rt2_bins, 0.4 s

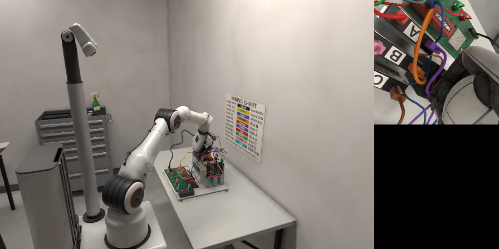R 669 555 172, 69 30 -66, -72 28 -63, 0, tips 30 62 114, 25 65 175, 9 61 106, -14 57 94, -32 55 85. Base. Camera 17 -750 814, 34 89 -29, 93 -36 -1

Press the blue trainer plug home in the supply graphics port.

0 128 128 128 128 128 128 255 128 128 128 130 121 126 128 128 128 128 128 128 128 128 128 128 128 128
